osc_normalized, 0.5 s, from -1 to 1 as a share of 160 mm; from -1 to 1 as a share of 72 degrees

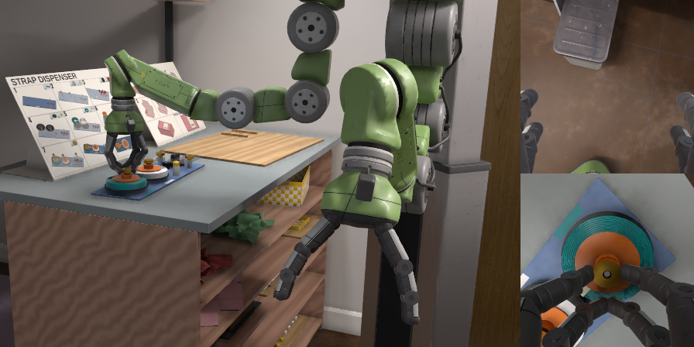R 472 -467 64, 0 0 -100, 100 4 0, 19, tips 18 -17 145, 18 18 145, -18 5 146, -18 -4 146. L 425 541 133, 30 30 -91, 82 -57 8, 126, tips 18 74 147, 18 -74 147, -18 -74 147, -18 74 147. Base. Camera 792 1107 449, -40 -89 -24, -92 40 3

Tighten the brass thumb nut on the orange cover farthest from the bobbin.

[-0.021, 0.005, 0.002, -0.001, 0.002, -0.171, 0.94, 0.000, 0.000, 0.000, 0.000, 0.000, 0.000, 0.000, 0.000, 0.000, 0.000, 0.000, 0.000, 0.000, 0.000, 0.000, 0.000, 0.000, 0.000, -1.00, 0.000, 0.000, 0.000, 0.000, 0.000, 0.000, 0.000, 0.000, 0.000, 0.000, 0.000, 0.000, 0.000, 0.000, 0.000]
